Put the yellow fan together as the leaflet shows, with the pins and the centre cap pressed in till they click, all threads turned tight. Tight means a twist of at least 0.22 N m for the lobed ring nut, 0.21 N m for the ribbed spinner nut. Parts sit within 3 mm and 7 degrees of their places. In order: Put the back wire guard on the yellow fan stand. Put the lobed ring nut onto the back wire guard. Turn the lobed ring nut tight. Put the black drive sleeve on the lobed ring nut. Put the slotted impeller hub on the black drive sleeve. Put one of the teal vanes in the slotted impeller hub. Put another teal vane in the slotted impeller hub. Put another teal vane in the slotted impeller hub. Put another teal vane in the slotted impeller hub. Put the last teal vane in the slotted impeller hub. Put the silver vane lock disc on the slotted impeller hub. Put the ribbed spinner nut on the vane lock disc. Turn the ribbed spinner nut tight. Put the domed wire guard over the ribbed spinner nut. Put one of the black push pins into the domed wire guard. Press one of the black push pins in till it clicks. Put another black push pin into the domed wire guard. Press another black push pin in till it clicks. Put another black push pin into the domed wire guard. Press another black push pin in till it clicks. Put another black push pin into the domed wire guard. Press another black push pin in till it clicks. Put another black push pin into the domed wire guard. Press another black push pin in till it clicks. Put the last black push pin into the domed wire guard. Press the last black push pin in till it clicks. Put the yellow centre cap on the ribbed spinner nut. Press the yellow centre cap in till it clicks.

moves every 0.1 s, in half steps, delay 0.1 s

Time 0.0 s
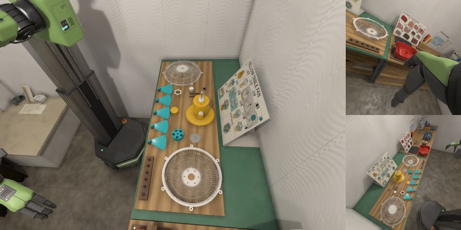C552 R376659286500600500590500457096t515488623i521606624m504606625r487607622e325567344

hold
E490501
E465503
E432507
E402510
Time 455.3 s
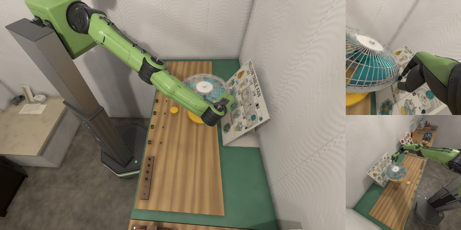C552 R551670391524591533554460574010t515529624i515565625m507543573r490540566e473610391

R497508500
R497508498
R495508496
R495508496
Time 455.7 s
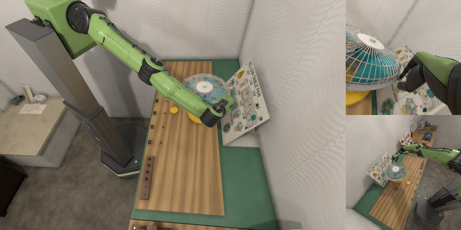C552 R551671391524591533554459573011t515529624i515566626m507543574r490540566e473611390

hold
R500508497i501496499
Ri501495499
Ri501494499
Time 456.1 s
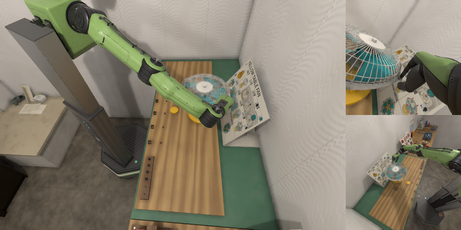C552 R550672390525591533554459573012t515529624i515569626m507543574r490540566e473612390

Ri501492499
R500508497i501492498
R498512496500502503500i501491498
R498516493i501490498
R496518492499502502500
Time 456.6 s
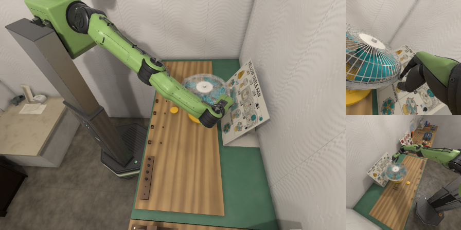C552 R550672390525591533554459573012t515529624i515569626m507543574r490540566e472612391

R496520495i502487497
R500518497i502485497
Ri502484496
Ri503483496
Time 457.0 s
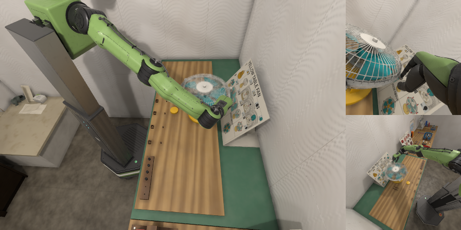C552 R549672390526591533554458573013t515529624i514571626m507543574r490540566e472613391

Ri503482496
Ri503482496
Ri503482496
hold
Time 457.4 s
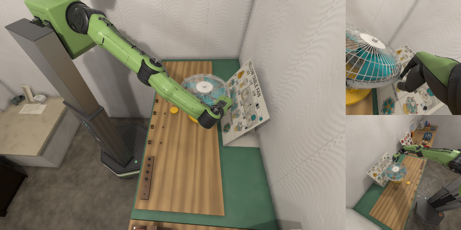C552 R549672390526591533554458573012t515529624i515568626m507543574r490540566e472613391

Ri502484496
R502520497
R504520498499504504500
R507520498
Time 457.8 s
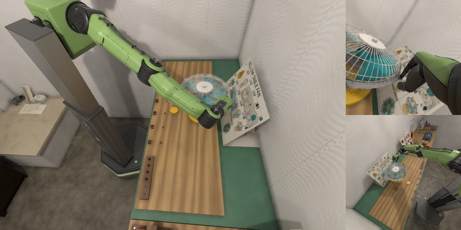C552 R549672390526591533554458573010t515529624i515565625m507543574r490540566e472613391

R508522499498504503500
R507524498
R502526497i502489497
R501530496i501491497
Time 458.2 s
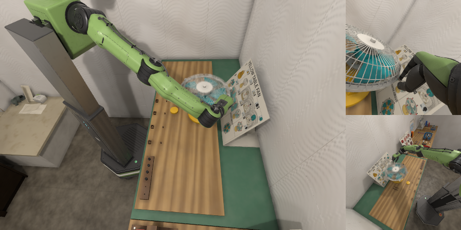C552 R550671391526591533555458572008t515529624i516561625m507543574r490540566e473613391

R501532496
Ri501492498
Ri501492498
hold
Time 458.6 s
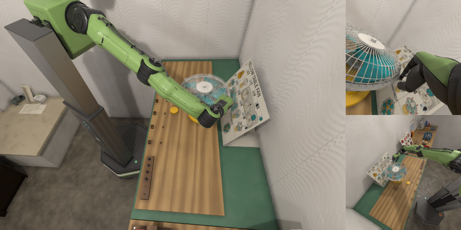C552 R550672390527590533555457572009t515529624i515562625m507543574r490540566e472613391

Ri501492498
hold
R507528498498504506500i501492499
R510524500i501493499
R512520501
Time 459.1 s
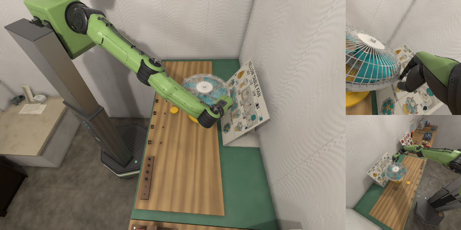C552 R550672390527590533556457571009t515529624i515563625m507543574r490540566e472613391

R512518501
R510516500i500496500
R508514499i500498500
Ri499501501
